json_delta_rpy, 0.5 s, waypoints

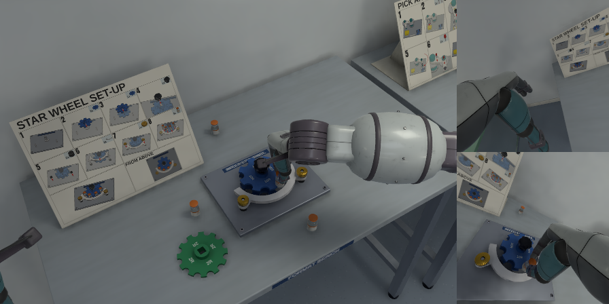R 693 -502 83, 0 -1 -100, 79 -61 1, 5, tips 21 40 153, 24 76 155, 9 55 79. L 777 144 315, 0 1 -100, -100 -1 0, 119, tips 22 14 152, 30 -130 154, 6 -130 154. Camera 267 107 946, 49 -49 -72, -75 -66 -6

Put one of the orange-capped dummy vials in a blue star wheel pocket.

{"right": {"position": {"x": 0.2, "y": 0.3, "z": -12.0}, "grip": 0.00, "thumb": {"thumb_x": 1.0, "thumb_y": 13.9, "thumb_z": -4.5}, "index": {"index_x": 2.2, "index_y": -14.4, "index_z": -5.2}, "middle": {"middle_x": 0.0, "middle_y": 0.0, "middle_z": -0.1}}, "left": {"position": {"x": 0.1, "y": 0.1, "z": -0.7}, "rotation": {"roll": 0.0, "pitch": 0.1, "yaw": 0.0}}}
